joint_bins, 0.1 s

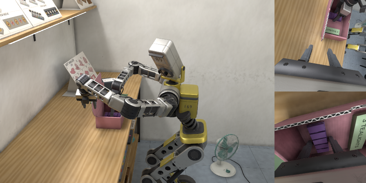R joints 102 15 -100 100 -90 80 -101, 429 0 19, 18 1 -98, -9 100 -1, 58. L joints 118 56 -99 78 -53 93 -58, 482 276 197, 5 -47 -88, -100 -9 -1, 49. Torso joints 233. Base. Camera -35 1635 863, 16 -91 -37, -98 -18 0

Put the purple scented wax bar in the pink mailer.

128 128 128 128 128 128 128 148 128 128 128 128 128 128 128 115 128 128 128 128
